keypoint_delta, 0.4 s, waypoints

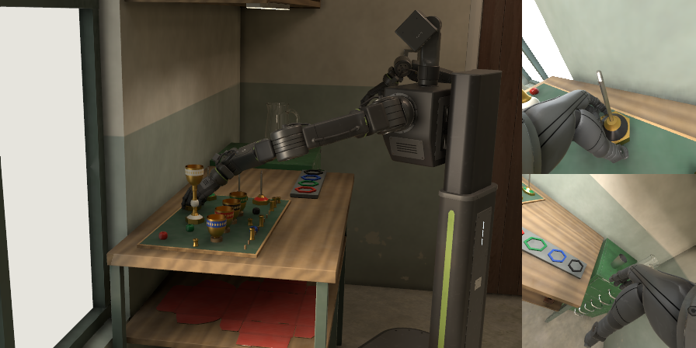R 451 365 2628, 0 100 0, -90 0 43, 81, tips 13 -10 103, 18 89 104, 3 90 105, -11 90 102, -24 88 86. L -213 608 2113, -31 87 38, 77 0 64, 40, tips 13 -3 105, 12 -75 106, 5 -37 63, -9 -34 55, -18 -33 50. Base. Camera 1394, 0 23 97, 100 -1 0

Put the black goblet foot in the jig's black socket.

R500500500t500500500 L499500500483499484518499514t500485499i501517499m500500498r500500499l500499499 B500500500
